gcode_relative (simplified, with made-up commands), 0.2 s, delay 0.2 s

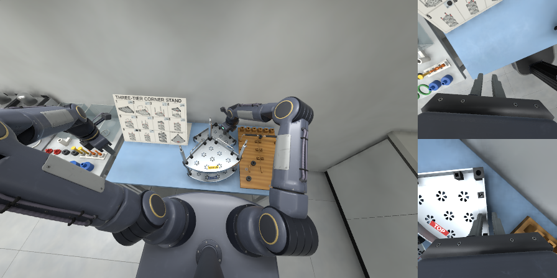R 600 -64 37, 12 12 -99, 70 -72 0, 20. L 309 476 231, 0 0 -100, -50 -86 0, 20. Base. Camera 43 7 785, 55 4 -84, 8 -100 0

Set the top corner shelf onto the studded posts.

T1 G91 G1 X0.0 Y0.0 Z0.0 A0.0 B0.0 C0.0 S0.2
